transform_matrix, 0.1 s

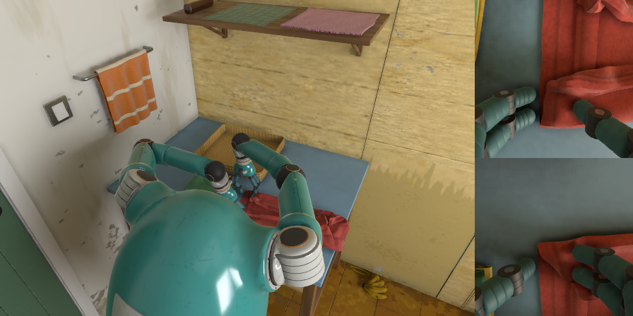R 501 130 803, -5 -11 -99, 11 -99 11, 35, tips 0 -26 146, 12 25 147, -12 25 147. L 369 121 803, 19 -13 -97, 9 -98 15, 35, tips 0 27 146, 12 -25 147, -12 -25 147. Base. Camera -355 -358 1718, 68 42 -60, 50 -87 -4
right matrix: 0.992 0.115 -0.048 0.501 0.109 -0.988 -0.112 0.130 -0.060 0.106 -0.993 0.803; gripper: 0.035; thumb: 0.000 -0.026 0.146; index: 0.012 0.025 0.147; middle: -0.012 0.025 0.147
left matrix: 0.978 0.091 0.186 0.369 0.116 -0.985 -0.131 0.121 0.171 0.150 -0.974 0.803; gripper: 0.035; thumb: 0.000 0.027 0.146; index: 0.012 -0.025 0.147; middle: -0.012 -0.025 0.147
base: 0.000 0.000 0.000

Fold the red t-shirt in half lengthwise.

right matrix: 0.992 0.115 -0.048 0.501 0.109 -0.988 -0.112 0.130 -0.060 0.106 -0.993 0.800; gripper: 0.034; middle: -0.012 0.024 0.147
left matrix: 0.978 0.091 0.185 0.369 0.116 -0.985 -0.131 0.121 0.171 0.150 -0.974 0.801
